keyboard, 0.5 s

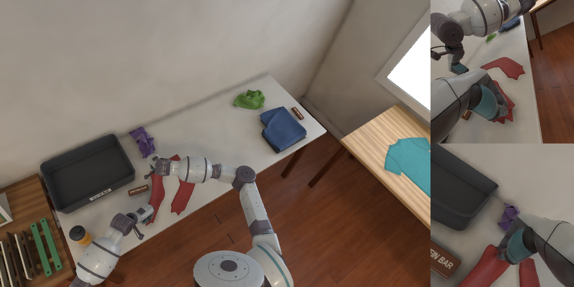R -242 1484 759, -2 100 3, -47 -4 88, 0, tips 19 47 154, 26 62 154, 6 61 155. L -241 1483 455, 1 100 3, -48 3 -87, 0, tips 20 -47 154, 28 -64 155, 6 -61 154. Base. Camera 1546, 7 84 54, 100 -8 0

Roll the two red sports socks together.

R> d33 r13 w25 q2 L> d45 r13 w27 q2
